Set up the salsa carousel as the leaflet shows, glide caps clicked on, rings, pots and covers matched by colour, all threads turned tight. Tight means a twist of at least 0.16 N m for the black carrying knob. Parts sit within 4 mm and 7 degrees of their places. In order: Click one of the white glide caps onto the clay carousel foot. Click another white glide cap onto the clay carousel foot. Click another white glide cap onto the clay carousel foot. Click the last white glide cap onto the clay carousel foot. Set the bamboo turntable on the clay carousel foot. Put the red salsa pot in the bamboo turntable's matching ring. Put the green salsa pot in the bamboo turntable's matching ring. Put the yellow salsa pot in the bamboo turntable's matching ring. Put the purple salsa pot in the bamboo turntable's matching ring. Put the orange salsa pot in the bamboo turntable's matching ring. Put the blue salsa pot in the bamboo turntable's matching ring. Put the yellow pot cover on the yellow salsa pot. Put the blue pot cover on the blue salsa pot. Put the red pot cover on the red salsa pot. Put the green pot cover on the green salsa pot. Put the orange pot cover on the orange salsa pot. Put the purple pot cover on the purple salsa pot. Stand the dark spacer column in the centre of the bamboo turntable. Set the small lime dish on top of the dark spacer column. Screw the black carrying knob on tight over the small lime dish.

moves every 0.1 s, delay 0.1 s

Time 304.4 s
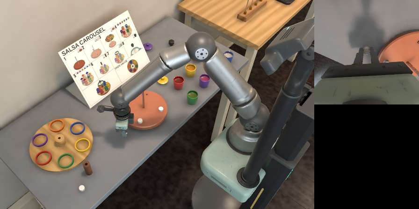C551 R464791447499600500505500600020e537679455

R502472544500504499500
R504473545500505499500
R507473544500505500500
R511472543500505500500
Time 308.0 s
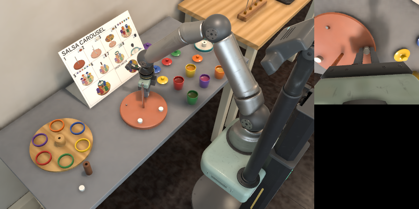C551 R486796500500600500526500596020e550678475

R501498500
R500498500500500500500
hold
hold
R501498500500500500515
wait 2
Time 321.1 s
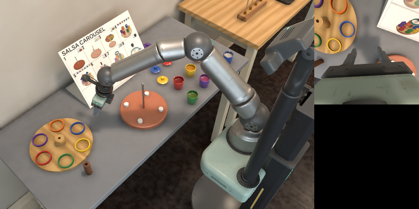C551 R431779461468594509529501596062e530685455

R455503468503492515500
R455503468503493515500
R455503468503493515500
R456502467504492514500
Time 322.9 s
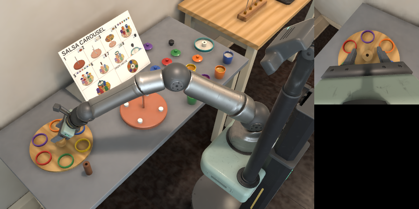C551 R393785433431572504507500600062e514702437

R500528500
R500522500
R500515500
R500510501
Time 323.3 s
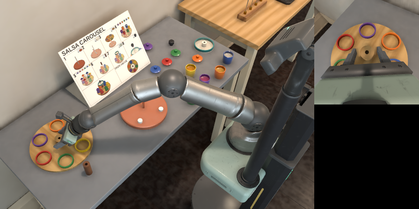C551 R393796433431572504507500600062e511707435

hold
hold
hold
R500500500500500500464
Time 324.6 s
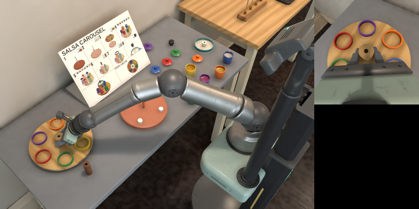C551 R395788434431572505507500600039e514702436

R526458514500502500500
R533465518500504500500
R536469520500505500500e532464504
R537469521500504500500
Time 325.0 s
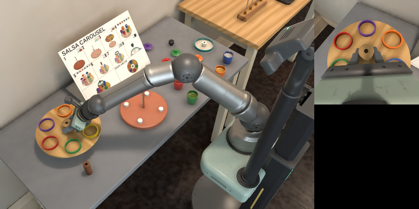C551 R408774441431572508511500599039e527686439

R538469521500503500500
R538470520500504500500
R537470520500504500500
R537470521500504500500
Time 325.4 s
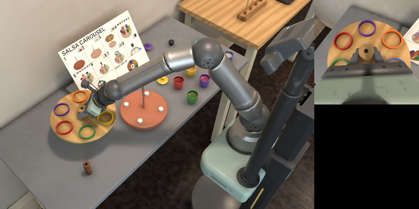C551 R424761450432572512517500599039e543673442

R538470521500504500500
R538471521500504500500
R539474521500504500500
R541477522500505500500
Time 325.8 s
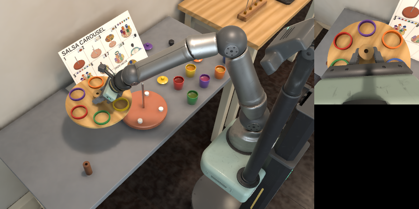C551 R441749459433572515522500597039e561664444

R543481524500505500500
R544486524500504500500
R544491525500504500500
R545496525500504500500
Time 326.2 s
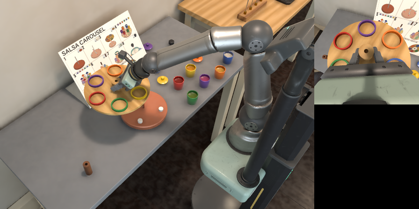C551 R460743470434572520529500596039e578659442

R545501525500504500500
R543504523500504501500
R533505518500503500500
R522504513500502500500
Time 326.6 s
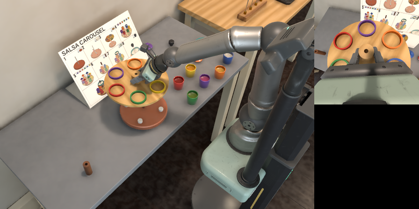C551 R478745479434572523534500594039e590658437

R511502506
hold
hold
hold
R500499500
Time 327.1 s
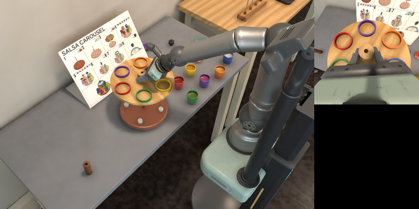C551 R481746481435572524534500594039e591658437

hold
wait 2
R501504500
R501508500501500500500
R500509500
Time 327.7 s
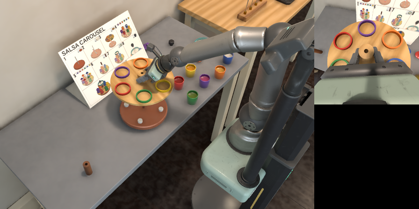C551 R481748481435572524534500594039e590658437

R500507500
R500506500
R501506499
hold
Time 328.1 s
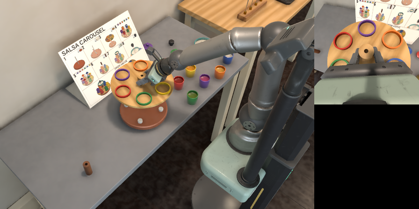C551 R481751481435572524534500594039e588658438

R501500500
hold
R500499500
hold
hold
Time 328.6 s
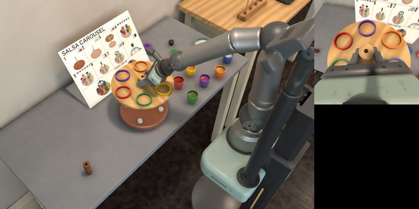C551 R481752481435572524534500594039e588658439

R500506500
R500514499
R500515499
R501511500
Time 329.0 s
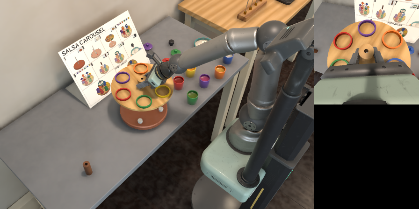C551 R480756481435572525535499594039e585658440

R501510500
R501510500e495502510
R501509500e499502515
R501510500e498502518
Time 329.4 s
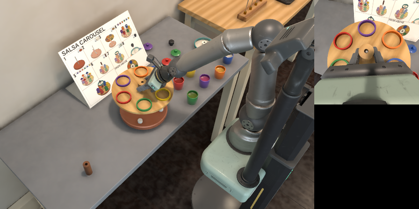C551 R481761481435572525535499594039e583659443

R500511500e497503519
R500516500e494504523
R500526499e487508531
R500535499
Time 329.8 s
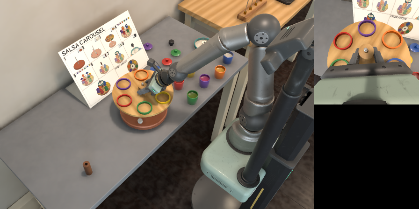C551 R481769481435572524535500594039e579661454

R500539500
R501535500
R501529500
R501521499
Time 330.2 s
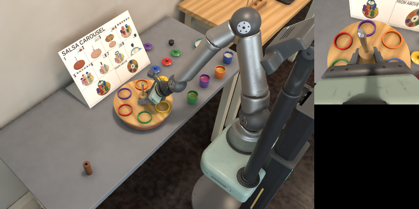C551 R481786481435572524534500594039e570668471

R501513500
R500506500
R500502500
hold
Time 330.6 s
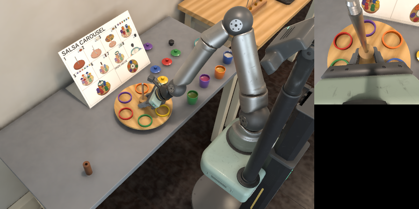C551 R481788481434572524534500594039e567670475

hold
R500502500500500500519
hold
hold
hold
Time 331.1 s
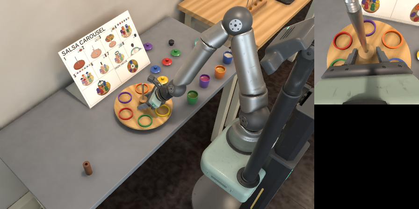C551 R481789481435572524534500594058e567671476

hold
hold
R506493497
R512485495
R519473493
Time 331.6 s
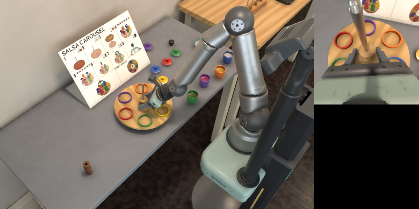C551 R483786480434572524534500594058e571668471

R521465494500501499500
R520469500499503497500
R514479509497504495500
R509490511497503495500
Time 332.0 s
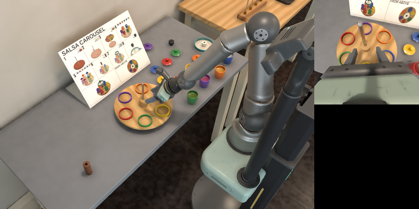C551 R491773480438575525538500593058e583659450

R505497507498502497500
R504501505499502498500
R504502505499502498500
R504502504499501497500
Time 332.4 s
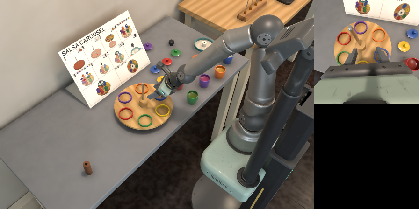C551 R494773483442578525541501591058e583659448

R504502505499501497500
R504501505499502498500
R504501505499502498500
R504502504499502498500
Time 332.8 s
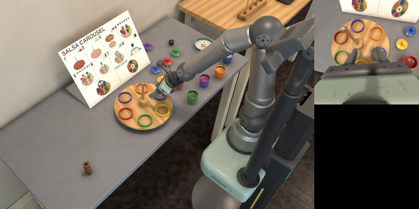C551 R495773485445580525542501591058e583659446

R504502505499502498500e496500494
R504502505499502497500e495500493
R505502505499502497511e496500493
R509503510498503496500e495501495
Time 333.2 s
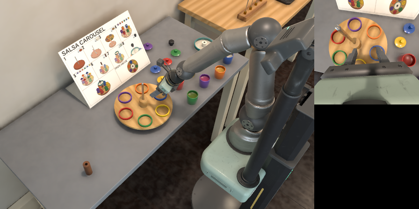C551 R497774487450583525545501589069e581659444

R511504513497504494500
R512505514496505493500
R514506516496506493500
R518508522495507491500
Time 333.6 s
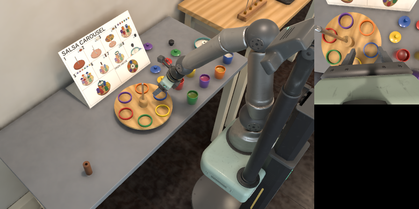C551 R502776493459588523551501586069e578660443

R522510525494509488500
R524509527492510488500
R524509526491510489500
R523509526490509489500
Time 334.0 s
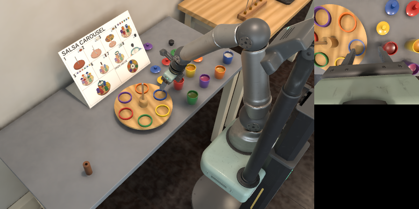C551 R512780505478596517563501577069e571662448

R523509526490509489500
R523509525490510490500
R522508523491509490500
R517505518493507492500
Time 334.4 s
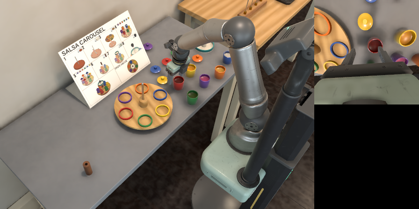C551 R522784516495600504574501568069e561666456

R510503512496504495500
R505502505498502498500
hold
R500500500
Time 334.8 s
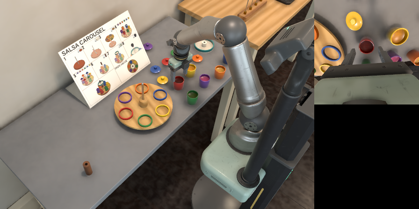C551 R525785519500600500577500564069e559668458

hold
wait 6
R500507500
R500515500
R500521500
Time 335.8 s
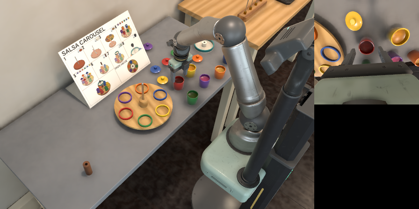C551 R525788519500600500577500564069e557669460

R500522500
R500517500
R500510500
R500504500
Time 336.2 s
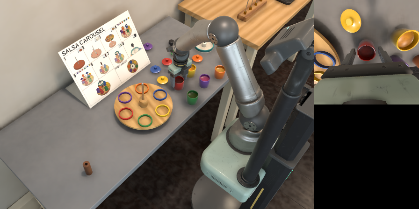C551 R525796519500600500576500564069e553671463

hold
R500500500
R500500500500500500472
hold
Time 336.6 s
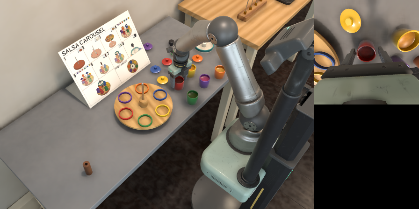C551 R525796519500600500576500564064e553672463

hold
hold
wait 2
R498490499
R494479499
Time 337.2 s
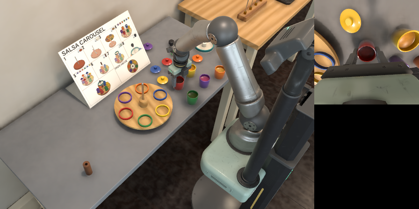C551 R524793519500600500577500564052e554671462

R481472496500496500500
R468469494500493500500
R459468492500491500500
R456470491500491500500
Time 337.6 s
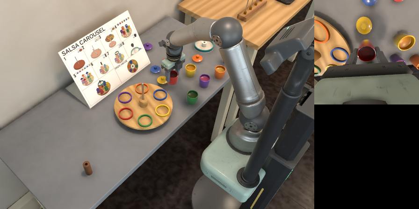C551 R512781516500600500570500571052e555669457

R455472491500491500500
R455473490500490500500
R455475485500490500500e486505492
R456478479500489500500
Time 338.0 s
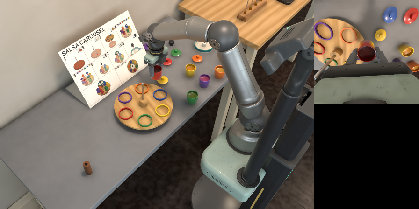C551 R492769511500600500559500581052e550670454

R458485472500488500500
R462491466500488501500
R468498458500489501500
R474504454500489500500
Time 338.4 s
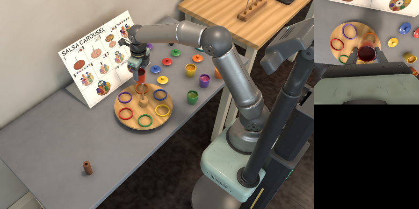C551 R476765496500600500544500590052e546672449

R477509452500489500500
R480511452500489500500
R482512453500489500500
R484514457500490500500
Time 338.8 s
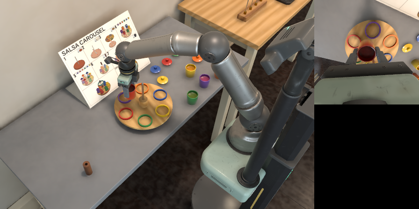C551 R466770472500600501526499597052e543673443

R490517471500494500500
R495518486
R498512496
hold
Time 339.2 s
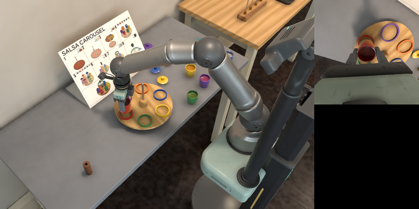C551 R464776466501600500522499597052e540675441

hold
hold
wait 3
R500506500
R500512500e495504498
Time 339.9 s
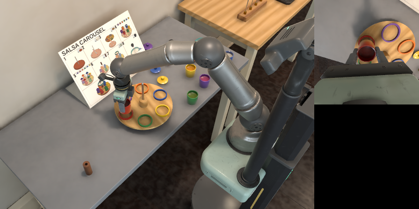C551 R464777466500600500522500597052e539676441

R500514500e494505498
R501512500e495504499
R501510501
R500509500
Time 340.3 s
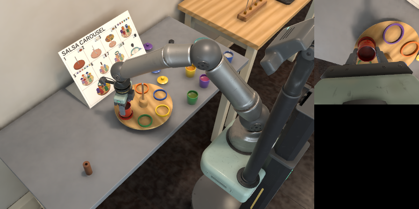C551 R464783466501600500522500597052e537677440

hold
R500501501
hold
hold
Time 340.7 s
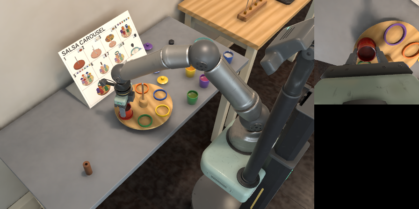C551 R464784466500600500522500597052e536678441

R500501500500500500516
hold
R500500500
hold
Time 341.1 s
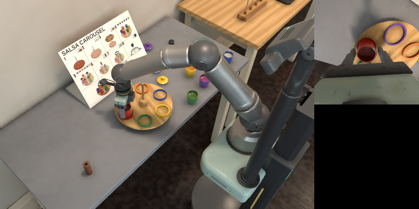C551 R464785466500600500522500597068e536678441

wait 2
R500490500
R502479499
R510469496500501500500
R520466492500503500500
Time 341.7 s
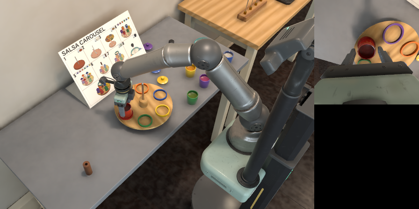C551 R465778466500600500523500597068e541674440

R534479486500506500500
R544496482500508500500
R549506485500508500500
R551508491500508500500
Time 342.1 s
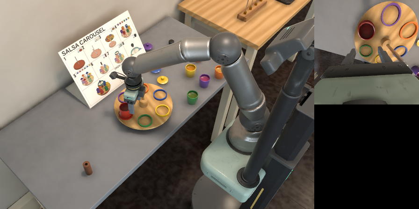C551 R484772459499600500533500594068e558665437

R551509502500510499500
R549510512499511499500
R545510522499511499500
R542509529500511500500
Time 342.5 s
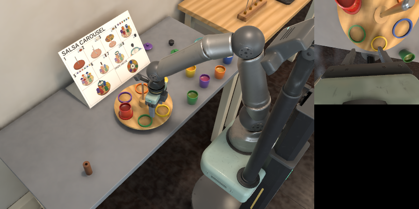C551 R503776462500600500546500589068e571661439

R540509533500511500500
R540510535500511499500
R539510535500510499500
R538509535501510500500
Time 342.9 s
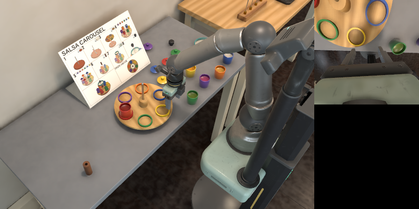C551 R521780477500600500560500580068e577660443

R538509535501510500500
R537509533500510500500
R529507526500508499500
R520505518501505499500
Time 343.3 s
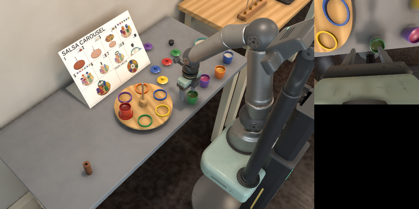C551 R537784492499600500572501570068e579660446

R510502509
R503500502500501500500
hold
hold
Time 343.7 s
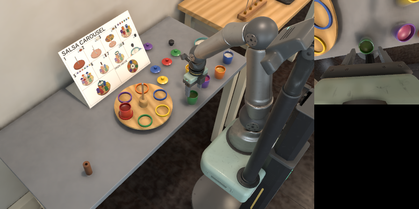C551 R541785495500600500574500567068e579660447

hold
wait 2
R500508500
R500515501
R500520501e477505506
